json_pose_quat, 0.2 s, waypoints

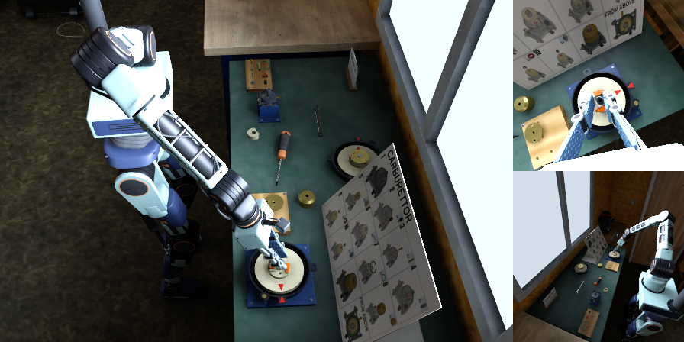R 356 -506 98, 39 -10 -91, -26 -97 0, 21. Camera 252 -1069 1160, 6 62 -78, 99 -10 -1
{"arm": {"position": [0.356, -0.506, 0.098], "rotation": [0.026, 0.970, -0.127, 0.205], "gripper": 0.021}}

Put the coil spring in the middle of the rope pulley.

{"arm": {"position": [0.357, -0.508, 0.088], "rotation": [0.027, 0.970, -0.127, 0.205], "gripper": 0.012}}
